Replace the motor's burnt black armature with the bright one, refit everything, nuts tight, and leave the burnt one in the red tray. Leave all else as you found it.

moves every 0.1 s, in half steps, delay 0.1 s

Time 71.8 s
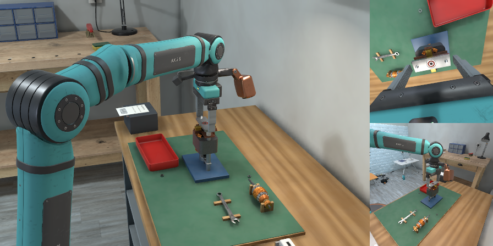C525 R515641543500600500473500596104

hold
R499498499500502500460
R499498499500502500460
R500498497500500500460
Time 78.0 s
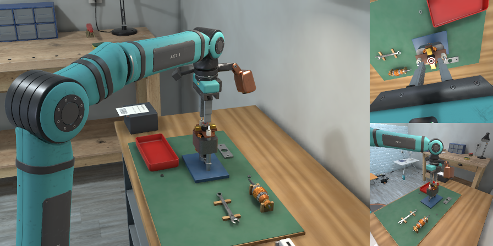C525 R515636543500600500474500597032

R500506497
R500518497
R499524499
R497522497
R497514497
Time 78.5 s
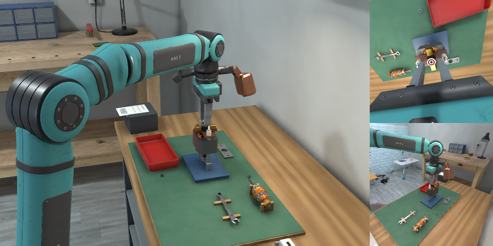C525 R516639543500600500474500597032

hold
hold
R499496499
R499496499500500500467
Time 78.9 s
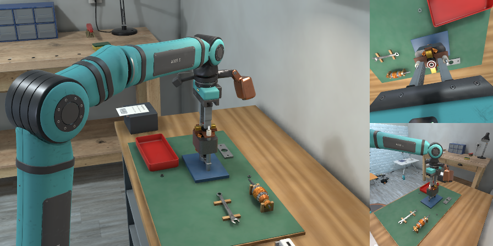C525 R515641542500600500474500597032

hold
hold
hold
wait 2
R499484499
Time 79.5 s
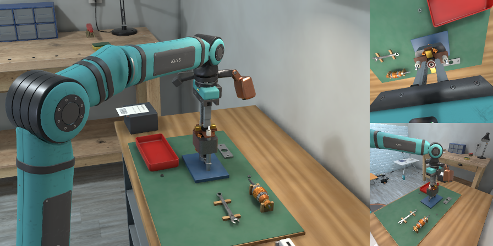C525 R515641543500600500474500597021

R499470501
R494456517
R486454538
R478460571
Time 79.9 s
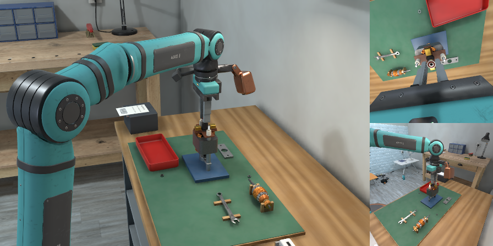C525 R515636544500600500474500597021

R470476598
R467506612
R467538612501500501500
R472572596
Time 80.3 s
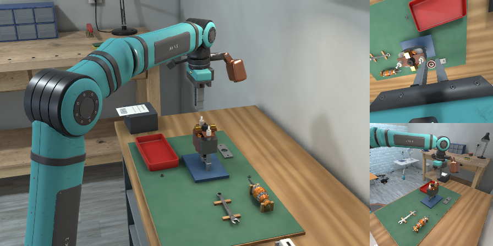C525 R510634562500600499474501597021

R475598580
R480616559
R484626542
R490626525
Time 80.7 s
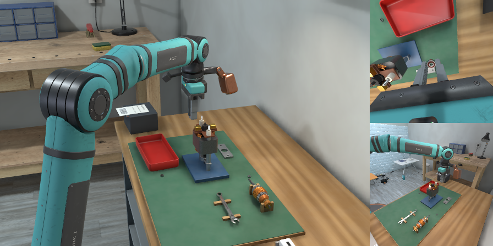C525 R506652576500600500474500596021

R494622514
R495602507
R497580503
R497554500
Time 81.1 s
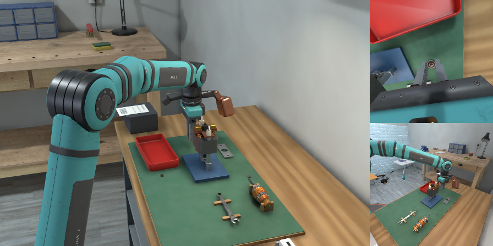C525 R505673579500600500474500597021

R499534499
hold
R499504499
hold
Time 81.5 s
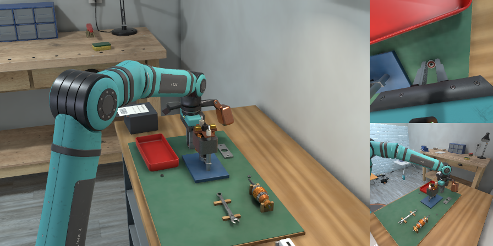C525 R505680579500600500474500597021

hold
R499496499500500500511
hold
hold
hold
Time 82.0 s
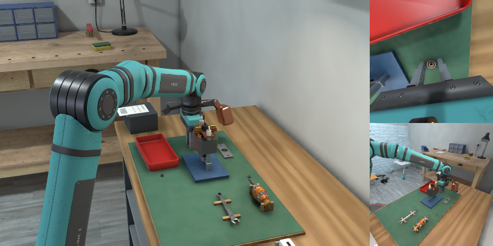C525 R505680579500600500474500597032

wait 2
R499480499
R500460497
R500428494
R500402492500500500491
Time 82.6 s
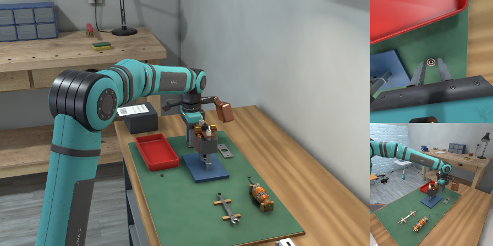C525 R505676579500600500474500597032

R502380485
R504370475
R509368459
R514370447
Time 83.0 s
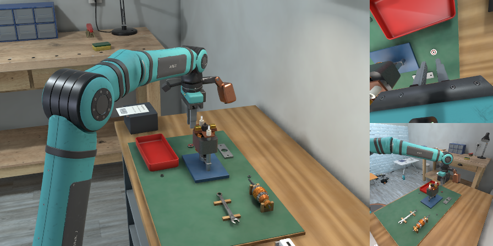C525 R506655576500600500474500597023

R519380429
R522394412
R526416392
R531440380
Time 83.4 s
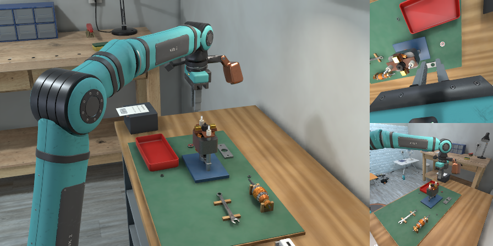C525 R509635563500600500474500597023

R534470374
R533492375
R526514395
R519524420
